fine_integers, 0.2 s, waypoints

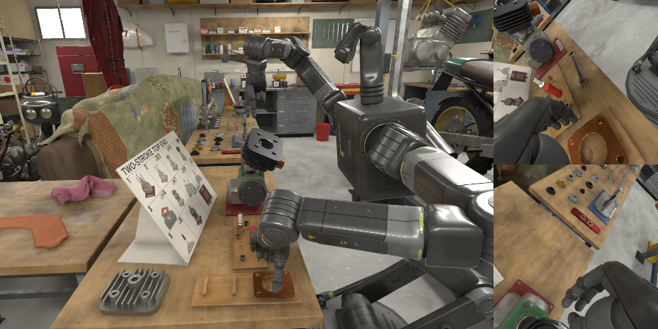R 395 -156 327, -3 26 -97, 12 -96 -26, 3, tips 11 40 122, 27 54 125, 4 62 128, -10 43 56, -22 41 50. L 340 342 58, 9 0 -100, -7 100 -1, 83, tips 15 1 124, 21 -94 125, 4 -99 125, -12 -99 122, -28 -100 104. Base. Camera 370 893 499, 4 -94 -33, -100 -4 -2
39547,-15615,32717,-28763,-1821,212,300,1070,3988,12228,2738,5371,12535,385,6205,12833,-994,4283,5563,-2206,4127,5037,33981,34240,5786,-1074,30545,-80,8297,1508,149,12426,2061,-9397,12509,413,-9900,12503,-1236,-9950,12182,-2831,-10046,10447,0,0,0

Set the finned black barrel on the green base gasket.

38297,-17126,31866,-27176,-2221,-620,7051,1169,221,12390,2743,8714,12591,479,9219,12792,-995,4033,6488,-2131,3913,5742,34219,32838,10095,-3032,32133,-597,7257,1495,-277,12422,2065,-9032,12524,411,-9085,12503,-1238,-9283,12184,-2807,-9474,10713,-1,1,1
